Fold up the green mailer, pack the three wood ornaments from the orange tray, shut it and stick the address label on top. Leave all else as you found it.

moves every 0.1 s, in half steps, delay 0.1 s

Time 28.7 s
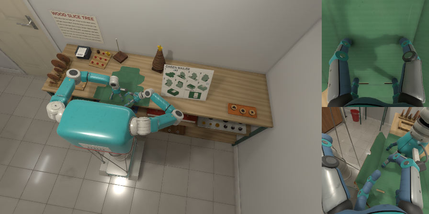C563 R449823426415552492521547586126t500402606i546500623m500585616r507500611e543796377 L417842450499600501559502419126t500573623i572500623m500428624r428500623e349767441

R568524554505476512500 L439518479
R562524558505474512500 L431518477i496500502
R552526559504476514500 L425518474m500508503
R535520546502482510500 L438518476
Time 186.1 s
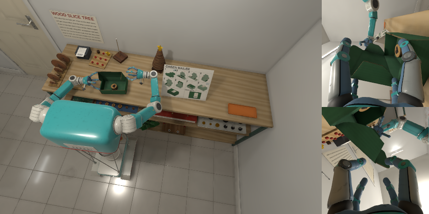C563 R445792472400502507496407464060t500464623i537500623m500536623r464500623e503798397 L380814466600494496502572430126t500570623i573500623m500426623r427500624e291812404

Lr476500482
Lr478500483
L496532498r479500484
L497532496r481500485
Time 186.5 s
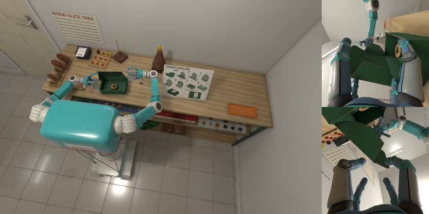C563 R445792472400502507496407464060t500463623i537500623m500536623r464500623e503798397 L380814466600493497502571430126t500571623i573500623m500428624r427500624e291812404

L499532497m500499500r483500486
L499532497t500520490m500498499r485500486
L500532496r484500488
L500532496r483500491
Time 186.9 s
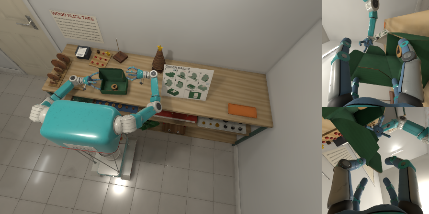C563 R445792472400502507496407464060t500463623i537500623m500536623r464500623e503798397 L381814466600494496502571429126t500571624i573500623m500428624r429500619e292812405

hold
Lt500520489r482500493
Lt500520488r481500493
Lr481500493
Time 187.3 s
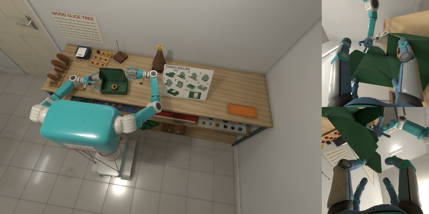C563 R445792472400502507496407464060t500463623i537500623m500536623r464500623e503798397 L381814466600495497501571429126t500571624i573500623m500428623r429500620e292812405

R500502504492500502500 Lt500521488
R500504509472502506500 L497532496r481500492
R500506513456504506500 Lt500522488
R499508515450506505500e505492503 Lt500522487
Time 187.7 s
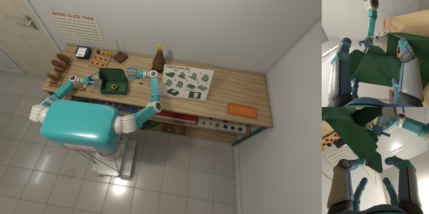C563 R445793473400500508498403477060t500463623i537500623m500536623r464500623e502798397 L381814466600495498502571430126t500571624i573500623m500428623r428500623e291812404

R499508515447506506500e508492502 Lr481500490
R499508515449506507500 Lt500522486
R499508515449506507500 Lt500523486r481500489
R499506515449506507500
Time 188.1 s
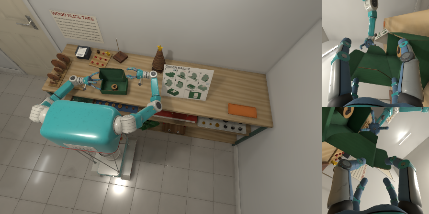C563 R445795476401500512502401516060t500463623i537500623m500536623r464500623e503797398 L381814466600495498502571430126t500571623i573500623m500428623r428500624e291813404

R494506515455504508500
R484504512466504505500 Lt500524486r481500488
R471504507478502502500
R461502504 Lr481500487
